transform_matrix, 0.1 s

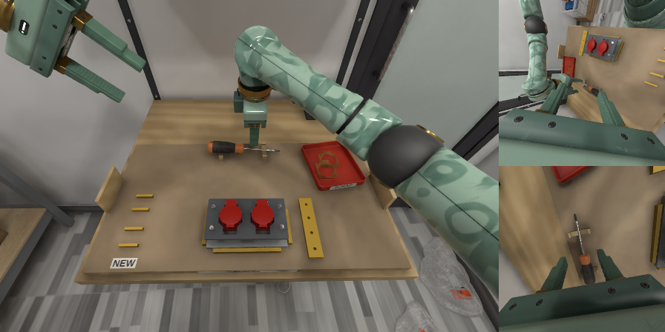R 589 -12 116, 14 0 -99, -99 0 -14, 56. L 466 183 326, 1 -70 -71, -1 71 -70, 60. Base. Head 0 50. Camera 151 0 500, 64 0 -77, 0 -100 0
right matrix: -0.001 -0.990 0.140 0.589 -1.000 0.001 0.003 -0.012 -0.003 -0.140 -0.990 0.116; gripper: 0.056
left matrix: -1.000 -0.015 0.008 0.466 -0.016 0.712 -0.702 0.183 0.005 -0.702 -0.713 0.326; gripper: 0.060
base: 0.000 0.000 0.000
head: -0.001 0.871

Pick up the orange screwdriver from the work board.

right matrix: -0.001 -0.990 0.139 0.589 -1.000 0.001 0.003 -0.012 -0.003 -0.139 -0.990 0.116
left matrix: -1.000 -0.010 0.007 0.466 -0.012 0.714 -0.700 0.183 0.002 -0.700 -0.714 0.325
